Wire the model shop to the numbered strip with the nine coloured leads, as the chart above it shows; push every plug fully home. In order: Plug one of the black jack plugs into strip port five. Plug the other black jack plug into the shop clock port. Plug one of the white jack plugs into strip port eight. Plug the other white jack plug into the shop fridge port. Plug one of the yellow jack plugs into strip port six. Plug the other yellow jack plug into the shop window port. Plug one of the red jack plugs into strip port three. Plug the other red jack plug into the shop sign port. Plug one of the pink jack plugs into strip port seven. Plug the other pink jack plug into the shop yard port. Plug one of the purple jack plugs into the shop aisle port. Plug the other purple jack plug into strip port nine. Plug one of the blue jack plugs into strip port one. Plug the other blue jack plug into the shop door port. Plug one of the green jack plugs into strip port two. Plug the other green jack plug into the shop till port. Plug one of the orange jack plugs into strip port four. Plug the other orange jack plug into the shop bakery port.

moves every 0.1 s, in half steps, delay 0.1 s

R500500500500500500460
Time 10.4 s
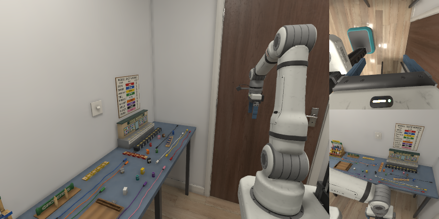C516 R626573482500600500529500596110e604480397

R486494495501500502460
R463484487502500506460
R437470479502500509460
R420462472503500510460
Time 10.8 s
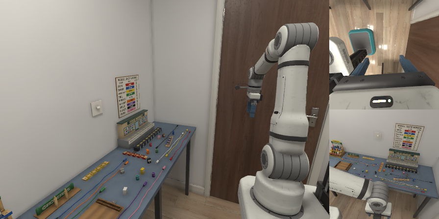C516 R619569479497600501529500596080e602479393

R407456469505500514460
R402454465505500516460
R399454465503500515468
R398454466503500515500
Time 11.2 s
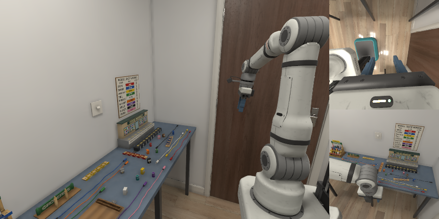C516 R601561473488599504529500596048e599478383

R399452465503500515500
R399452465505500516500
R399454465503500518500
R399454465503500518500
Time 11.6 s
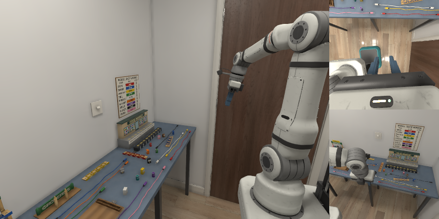C516 R577550465477597508529499596030e599478369

R399452468503500515500
R398452466503500515500
R398452466505498516500
R401452466505498516500
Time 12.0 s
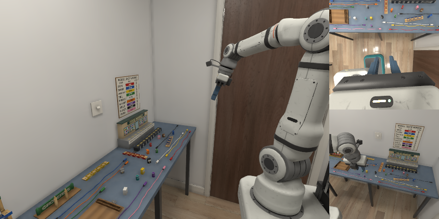C516 R555540458467594511529499596030e602479363

R399452465503500518500
R398452466503500518500
R399452468505500516500
R399452468505500516500
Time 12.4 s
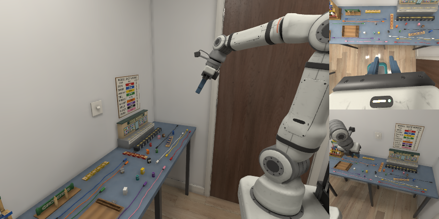C516 R534530451457589514529499596030e606479362

R401452466503500515500
R403454467503500515500
R415460473503500515500
R432468478501500512500
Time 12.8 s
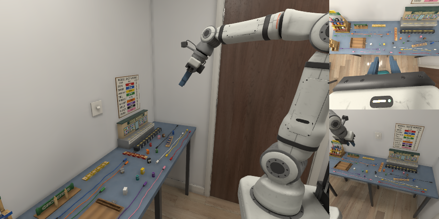C516 R514520444448584517530499595030e607479366

R455478486500500507500
hold
hold
hold
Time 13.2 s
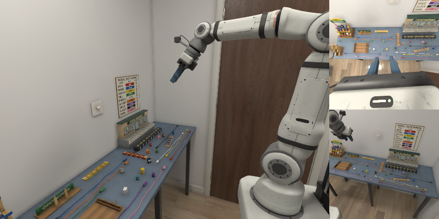C516 R508518442446582517530500595030e606479368

R498500501
hold
hold
B500500497
B500500490
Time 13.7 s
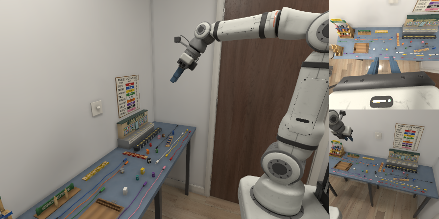C516 R508518442446582517530500595030e606479368

B500500479
R501500502 B500500465
B500500452
B500500439
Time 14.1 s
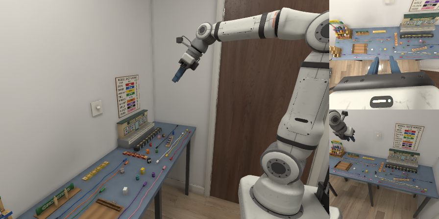C516 R511518447446582519534500594030e606479368

B500500427
R501500501 B500500415
B500500405
R501500501501500501500 B500499395
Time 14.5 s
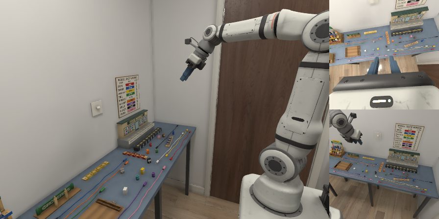C516 R525518463450582528549500587030e606479369

B500499388
B499500383
B499499379
R502498497 B501497380
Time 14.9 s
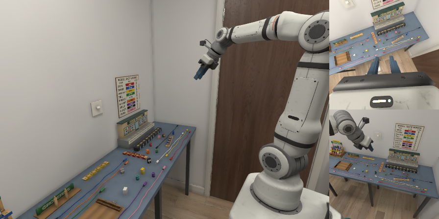C516 R549517479458582539568500574030e605479370

B500498380
B498502386
B499499393
B502495405
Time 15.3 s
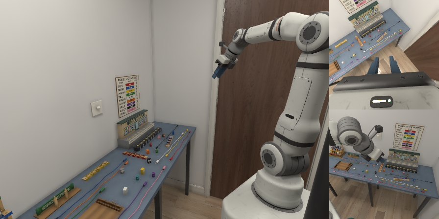C516 R578516491469581549584499554030e605479372

B498499413
R494494489 B497500420
B500495437
B500496447
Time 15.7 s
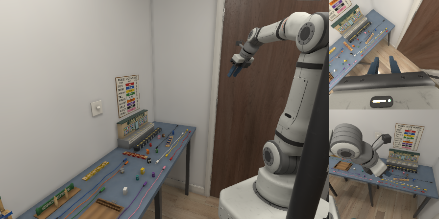C516 R601517496478582554593500538030e605479373

R500504504 B500498459
R490494488 B501497469
hold
B505496488
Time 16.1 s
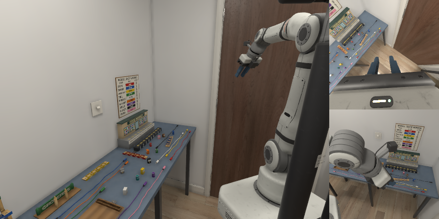C516 R609518498482582555595500532030e605479374

R496498496 B513496490
B522496494
B529498500
B536499504
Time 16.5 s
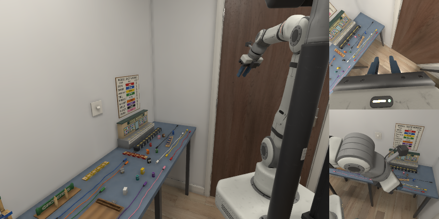C516 R612518506484582555596500527030e603479382

B542499502
B546500499
B549500498
B551501496
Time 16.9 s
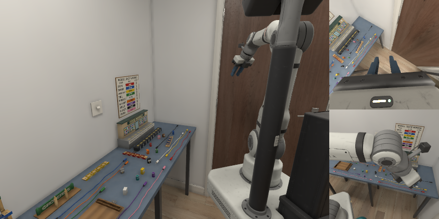C516 R610518525485582556597500526030e598479401

B550501494
B547501493
B543501492
B538500493
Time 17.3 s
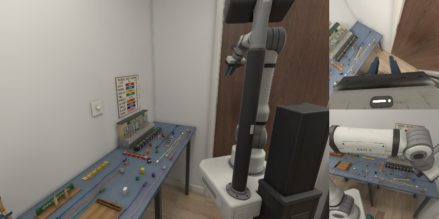C516 R607518544487582556597500523030e593479421

B531500494
B523500497
B514500498
B506500500
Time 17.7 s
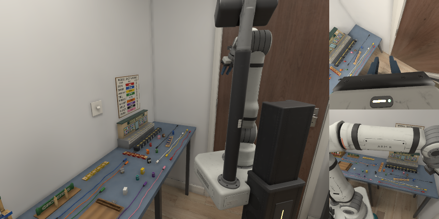C516 R606518554487582556598500522030e591479431

B503500506
B504500518
B507500534
R496502502 B510500551
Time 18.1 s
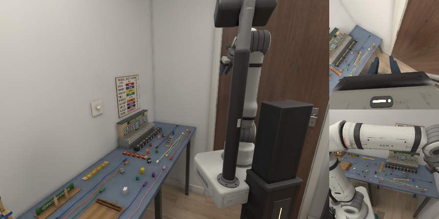C516 R603517556486582556597500524030e590479433

B511500568
R498500500500498500500 B513501583
B516501595
R498500500 B518502607
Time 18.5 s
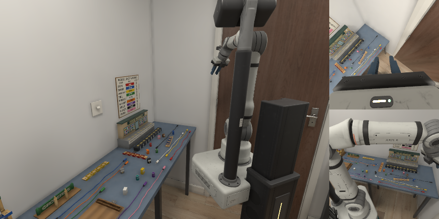C516 R583517561478582553592500539030e588479437

B518501614
R500500498 B518501619
B519504618
B517504615
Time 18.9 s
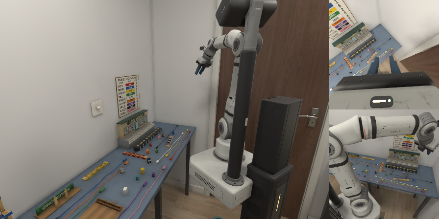C516 R551518562466582547581500558030e583479442

B514502608
B515505596
B514508578
B509504560
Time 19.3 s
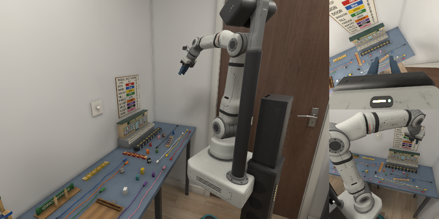C516 R520518555458582539567500574030e580479445

R516498504 B506504545
B505507525
R489502498
R505500503500502500500
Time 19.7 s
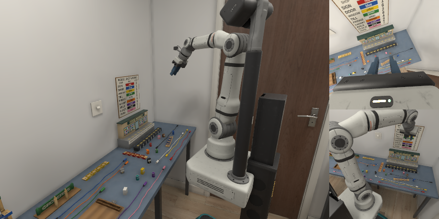C516 R512518552455582535561500579030e579479447

hold
hold
R496500500
hold
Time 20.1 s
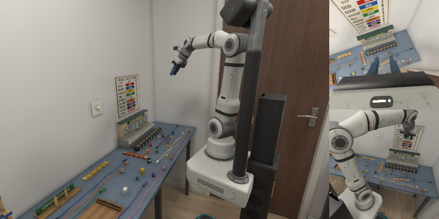C516 R513518552455582536562500579030e579479447

hold
hold
hold
B500500500
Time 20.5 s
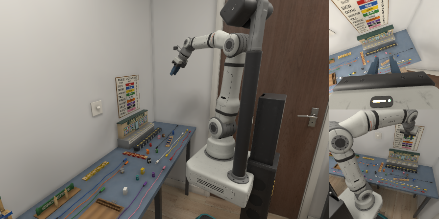C516 R513518552455582536562500579030e579479447

R500502500
R499508502e500506500
R501514498e500516500
R501518498e500524500
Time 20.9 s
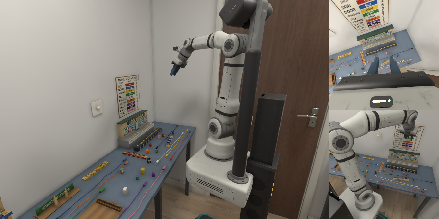C516 R513519552455582536562500579030e579480447

R500526500e500528500
R499534502e500534500
R500540500e500540500
R500546500e500542500
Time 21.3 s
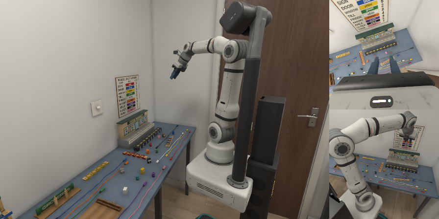C516 R513527552455582536562500579030e579487447

R500552500e501542498
R500548500e500542500
R500544500e500542500
R500540500e500542500
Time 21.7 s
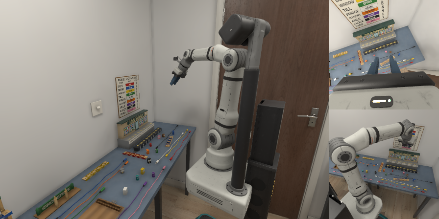C516 R513536552455582536562500579030e579494447

R500540500e500542500
R500540500e500542500
R500542500e500542500
R500544500e500542500
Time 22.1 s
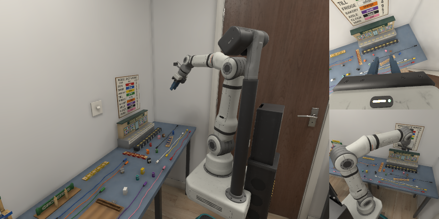C516 R513546552455582536562500579030e579505447

R500542500e500542500
R500542500e500542500
R500540500e500542500
R500540500e500542500
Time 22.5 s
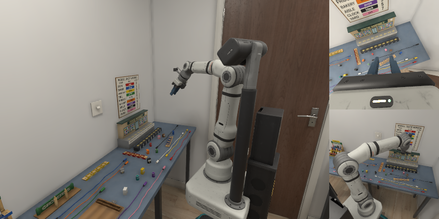C516 R513555552455582536562500579030e579514447

R500542500e500542500
R500542500e500542500
R500540500e500542500
R500542500e500542500
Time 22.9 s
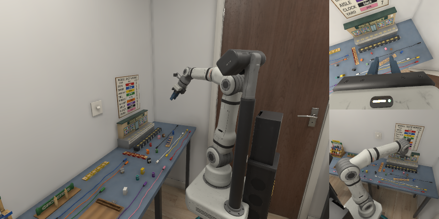C516 R513564552455582536562500579030e579524447

R500542500e500542500
R500540500e500542500
R500540500e500542500
R500542500e500542500
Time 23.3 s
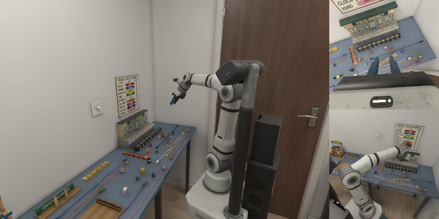C516 R513572552455582536562500579030e579530447

R500542500e500542500
R500542500e500542500
R500544500e500542500
R500540500e500542500
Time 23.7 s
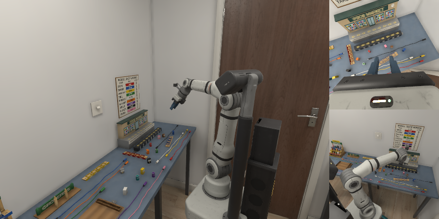C516 R513582552455582536562500579030e579542447

R500540500e500542500
R500540500e500542500
R500544500e500542500
R500540500e500542500
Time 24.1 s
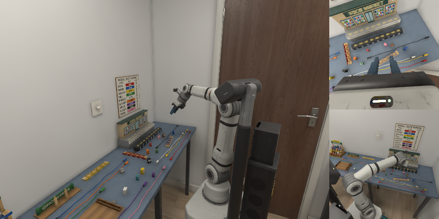C516 R513591552455582536562500579030e579551447

R500540500e500542500
R500542500e500542500
R500544500e500542500
R500540500e500542500
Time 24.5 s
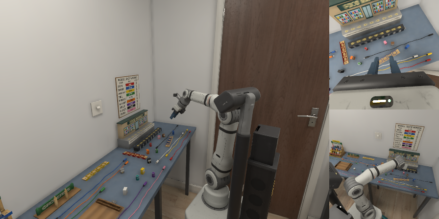C516 R513600552455582536562500579030e579560447

R500540500e500542500
R500538500e500542500
R500534500e500542500
R500526500e500538500
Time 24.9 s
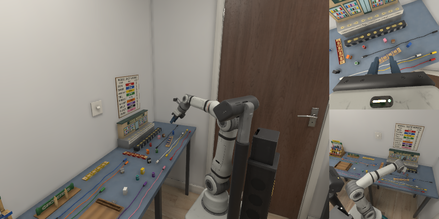C516 R513609552455582536562500579030e579569447

R500520500e500526500
R500512500e500514500
R500506500
hold
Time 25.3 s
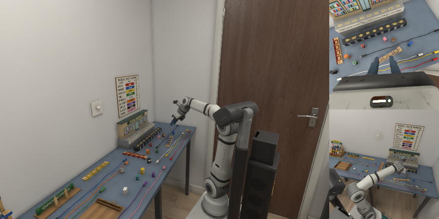C516 R513611552455582536562500579030e579573447

hold
R497506498494504498496
R493510496486510496500
R489514495480516494500
R485516493475520494500
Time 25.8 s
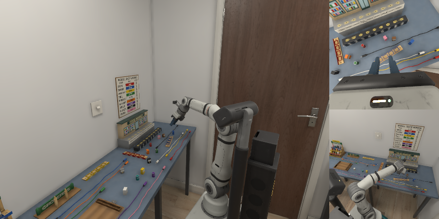C516 R512613552458585532566504575026e578572450

R482518491473522494500
R481520493471522493500
R480522490469522492500
R479520491469522492500
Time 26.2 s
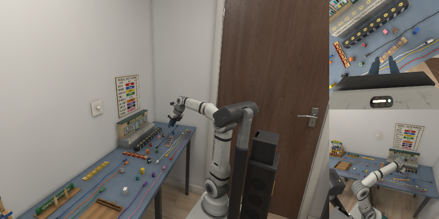C516 R508617550467592520577515562026e573572458

R480518490471522493500
R482520491471522493500
R482520491469522492500
R479520491469522492500
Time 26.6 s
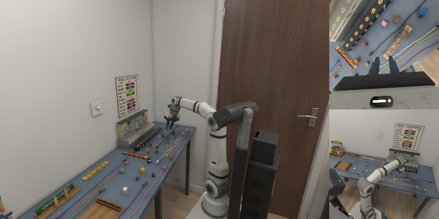C516 R504621548474596504587522544026e568573467

R479520491469522492500
R480518490469524492500
R482518491471524493500
R480518490470522495500
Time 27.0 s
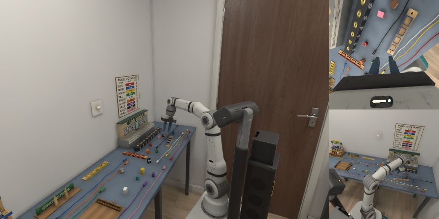C516 R500625546479597486595524522026e562574476

R479520491470522495500
R479520491469522492500
R482518491469522492500
R481518493471524493500
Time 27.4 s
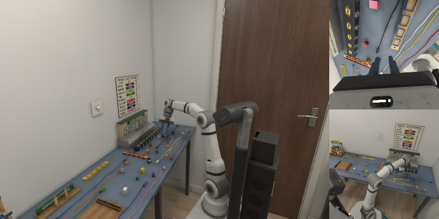C516 R496629544480593471597522503026e558576482

R480518490471524493500
R480518490469522492500
R479518491469522492500
R479518491471522493500
